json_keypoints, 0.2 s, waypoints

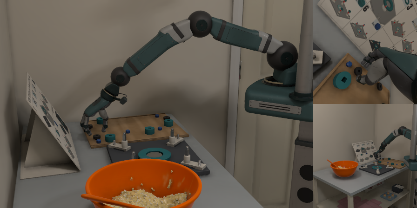R 659 395 47, 5 -15 -99, 71 70 -7, 39, tips 15 20 124, 24 74 125, 6 74 125. Base. Camera -313 1590 606, 48 -83 -28, -86 -50 0
{"arm": {"points": [652.8, 412.5, 165.8, 637.9, 374.3, 49.3, 679.9, 415.5, 45.3], "thumb": [14.6, 20.0, 124.1], "index": [24.1, 73.7, 125.3], "middle": [6.2, 74.3, 125.5]}, "base": [0.0, 0.0, 0.000]}

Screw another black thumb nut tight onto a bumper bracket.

{"arm": {"points": [652.8, 411.5, 150.7, 638.0, 373.5, 34.0, 679.9, 414.8, 30.2], "thumb": [14.7, 19.8, 124.1], "index": [24.1, 73.0, 125.3], "middle": [6.1, 74.4, 125.4]}}
